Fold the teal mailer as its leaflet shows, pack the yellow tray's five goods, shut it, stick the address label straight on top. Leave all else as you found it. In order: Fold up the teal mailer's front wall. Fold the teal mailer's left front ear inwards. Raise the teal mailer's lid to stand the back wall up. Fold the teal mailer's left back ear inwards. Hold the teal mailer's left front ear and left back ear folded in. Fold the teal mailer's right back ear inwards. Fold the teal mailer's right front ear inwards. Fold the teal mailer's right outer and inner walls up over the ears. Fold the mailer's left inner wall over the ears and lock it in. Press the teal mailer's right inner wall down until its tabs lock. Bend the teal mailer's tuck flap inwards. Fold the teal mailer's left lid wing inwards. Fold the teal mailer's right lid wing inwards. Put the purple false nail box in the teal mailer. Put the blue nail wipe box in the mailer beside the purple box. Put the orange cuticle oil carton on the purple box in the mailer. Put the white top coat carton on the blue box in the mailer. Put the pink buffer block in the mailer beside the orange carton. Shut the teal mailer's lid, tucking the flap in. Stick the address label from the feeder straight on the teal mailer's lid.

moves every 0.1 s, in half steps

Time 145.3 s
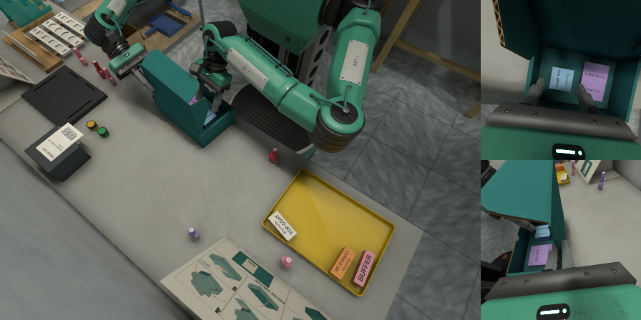C563 R433659389565553446435501424006e395653510 L472669383474593473428501569063e552625334

L585474465e590492475
L609486440e636500472
L617492416502498500500e668504481
L610498392e684506497
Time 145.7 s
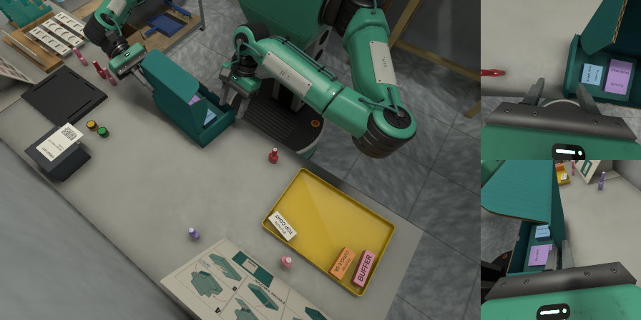C563 R433659389565553446435501424006e395653510 L493665371474593473427500569063e580623329

L598502374500498500496
L590502369
L588502367498496500497
L588500367
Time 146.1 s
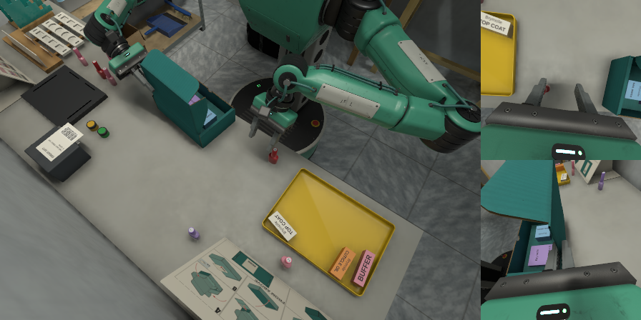C563 R433659389565553446435501424006e395653510 L514666342474593473426499568056e618626335

L590500367500498498497
L590502369500498498500e585496543
L588502367498498500497e567494539
L588500367498498500500e551496533
